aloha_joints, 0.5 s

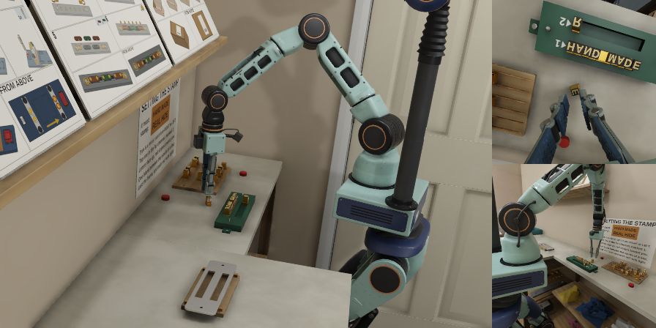R joints 11 41 38 102 -33 49 -1, 505 146 884, 0 0 -100, -69 72 0, 22. Torso joints 346. Base. Camera -293 1864 1665, 34 -87 -35, -91 -40 10
[0.198, 0.718, 0.668, 1.782, -0.576, 0.850, -0.017, 0.16, 0.346, 0.000, 0.000, 0.000]

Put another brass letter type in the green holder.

[0.181, 0.751, 0.653, 1.781, -0.593, 0.823, -0.016, 0.16, 0.346, 0.000, 0.000, 0.000]
